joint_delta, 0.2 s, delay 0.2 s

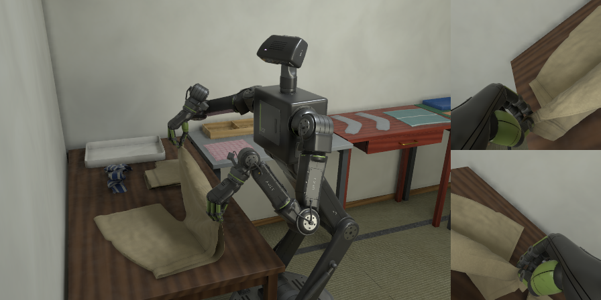R joints 61 52 -42 136 58 -107 63, 403 -202 284, -3 1 -100, 100 0 -3, 0, tips 17 46 122, 24 56 126, 4 54 124, -12 50 122, -27 51 109. L joints 15 18 -6 135 16 -110 18, 411 220 172, 0 0 -100, -100 -1 0, 0, tips 17 -45 121, 23 -58 126, 4 -55 124, -12 -52 122, -28 -54 109. Torso joints 447. Base. Camera 877 1357 899, -37 -85 -37, -92 40 -1

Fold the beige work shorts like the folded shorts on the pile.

R503502504516507491511500t501521489i496482493m501494497r500500500l500500500 L493502505516503494501500t501480490i497517493m500504498r500499500l500500500 B550487529
